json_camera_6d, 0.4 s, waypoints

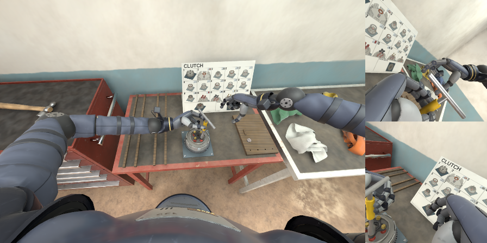R 201 -36 584, -37 58 73, -47 -79 39, 47, tips 15 4 123, 15 90 124, 6 44 74, -10 41 66, -22 39 60. L 92 13 560, 87 39 -30, -50 70 -51, 10, tips 15 -34 124, 24 -59 125, 6 -59 125, -10 -43 56, -22 -42 51. Base. Camera 1471, 0 -58 -82
{"right": {"position": [0.201, -0.036, 0.584], "rotation": [-0.801, 0.201, -0.564, -0.474, -0.788, 0.392], "gripper": 0.047, "thumb": [0.015, 0.004, 0.123], "index": [0.015, 0.090, 0.124], "middle": [0.006, 0.044, 0.074], "ring": [-0.010, 0.041, 0.066], "little": [-0.022, 0.039, 0.060]}, "left": {"position": [0.092, 0.013, 0.560], "rotation": [-0.009, -0.592, -0.806, -0.495, 0.703, -0.511], "gripper": 0.010, "thumb": [0.015, -0.034, 0.124], "index": [0.024, -0.059, 0.125], "middle": [0.006, -0.059, 0.125], "ring": [-0.010, -0.043, 0.056], "little": [-0.022, -0.042, 0.051]}, "base": [0.000, 0.000, 0.000]}

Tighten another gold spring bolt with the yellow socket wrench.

{"right": {"position": [0.201, -0.036, 0.584], "rotation": [-0.801, 0.201, -0.565, -0.474, -0.788, 0.392], "gripper": 0.047, "thumb": [0.016, 0.004, 0.123], "index": [0.015, 0.090, 0.124], "middle": [0.006, 0.043, 0.074], "ring": [-0.010, 0.041, 0.067], "little": [-0.021, 0.039, 0.060]}, "left": {"position": [0.092, 0.015, 0.562], "rotation": [-0.007, -0.594, -0.804, -0.553, 0.672, -0.492], "gripper": 0.000, "thumb": [0.017, -0.053, 0.117], "index": [0.022, -0.050, 0.122], "middle": [0.006, -0.050, 0.121], "ring": [-0.010, -0.043, 0.056], "little": [-0.021, -0.042, 0.051]}, "base": [0.000, 0.000, 0.000]}
